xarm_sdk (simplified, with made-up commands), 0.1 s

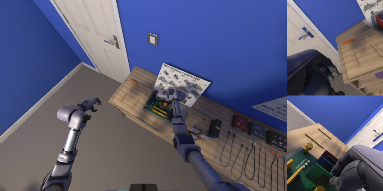R 557 -142 105, 7 10 -99, 46 88 12, 0, tips 14 44 123, 21 54 125, 5 54 125, -12 43 55, -28 40 51. L 432 342 246, 0 0 -100, -97 26 0, 32, tips 15 -23 124, 23 -71 125, 5 -70 125, -11 -40 66, -27 -38 59. Base. Head 0 66. Camera 220 0 926, 41 0 -91, 0 -100 0
right.set_servo_cartesian([556.9, -142.2, 105.2, 173.1, 0.9, 152.0])
right.set_gripper_position(0)
right.move_thumb(14.4, 43.6, 123.3)
right.move_index(21.0, 53.9, 124.8)
right.move_middle(5.0, 53.6, 124.6)
right.move_ring(-11.8, 43.1, 55.4)
right.move_little(-27.8, 40.3, 51.0)
left.set_servo_cartesian([431.6, 341.9, 245.7, 179.9, 0.0, -105.1])
left.set_gripper_position(286)
left.move_thumb(15.2, -23.1, 124.2)
left.move_index(22.6, -70.5, 125.5)
left.move_middle(5.0, -70.4, 125.0)
left.move_ring(-11.3, -39.9, 65.6)
left.move_little(-27.1, -37.9, 59.0)
base.move(0.0, 0.0, 0.0)
head.move(0.1, 65.8)

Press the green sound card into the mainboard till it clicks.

right.set_servo_cartesian([557.2, -142.2, 102.6, 173.1, 0.9, 152.0])
right.move_thumb(22.7, 80.7, 100.2)
right.move_index(19.0, 31.9, 112.9)
right.move_middle(5.0, 34.4, 112.4)
right.move_ring(-11.7, 43.1, 55.3)
right.move_little(-27.6, 40.4, 51.0)
left.move_thumb(15.8, -23.3, 124.2)
left.move_index(22.5, -70.5, 125.5)
left.move_middle(5.0, -71.0, 125.0)
left.move_ring(-11.5, -40.0, 65.3)
left.move_little(-27.5, -38.2, 58.8)
base.move(0.0, 0.1, 0.0)
